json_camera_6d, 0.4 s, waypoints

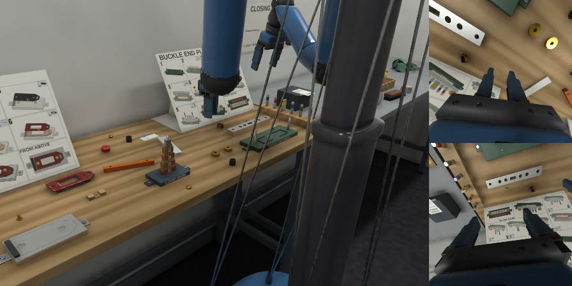R 186 -293 1375, -20 79 57, -75 25 -62, 94. L -13 -106 1289, -4 91 41, -42 35 -83, 31. Base. Camera 1380, 4 -91 -42
{"right": {"position": [0.186, -0.293, 1.375], "rotation": [0.635, 0.553, -0.540, -0.746, 0.255, -0.616], "gripper": 0.094}, "left": {"position": [-0.013, -0.106, 1.289], "rotation": [0.905, 0.207, -0.371, -0.422, 0.354, -0.834], "gripper": 0.031}, "base": [0.000, 0.000, 0.000]}

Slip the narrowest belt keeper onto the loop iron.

{"right": {"position": [0.187, -0.293, 1.375], "rotation": [0.635, 0.553, -0.540, -0.746, 0.254, -0.616], "gripper": 0.094}, "left": {"position": [0.018, -0.117, 1.376], "rotation": [0.945, 0.172, -0.279, -0.325, 0.382, -0.865], "gripper": 0.031}, "base": [0.000, 0.000, 0.000]}
